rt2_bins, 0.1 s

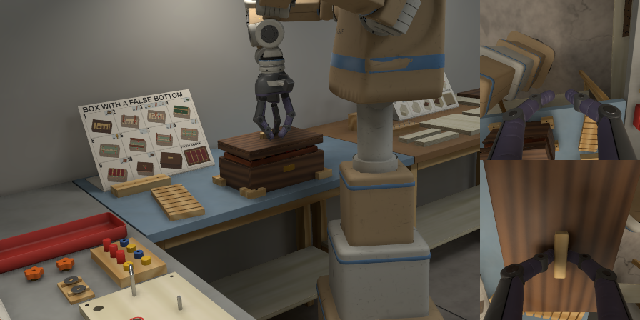R 294 -189 981, 0 0 -100, -56 83 0, 11, tips 0 -13 145, 0 14 146. L 293 236 1074, -1 0 -100, 89 46 -1, 14, tips 0 15 146, 0 -15 146. Base. Camera 349 1550 1381, 3 -96 -27, -100 -1 -7

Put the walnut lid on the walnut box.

0 128 127 126 129 130 126 255 128 128 128 128 128 128 128 128 128 128 128 128 227 128 128 128 128 128 128 128 128 128
